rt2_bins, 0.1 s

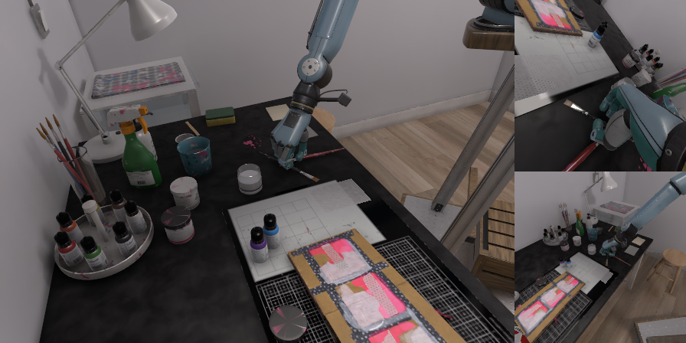R 622 530 23, 0 0 -100, 24 97 0, 9, tips 18 30 106, 18 64 108, 7 43 74, -10 40 66, -21 39 59. Camera 329 1211 555, 41 -69 -59, -89 -46 -8

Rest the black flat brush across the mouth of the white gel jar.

0 128 128 124 128 128 128 230 128 128 128 128 128 128 128 128 128 128 128 128 128 128 128
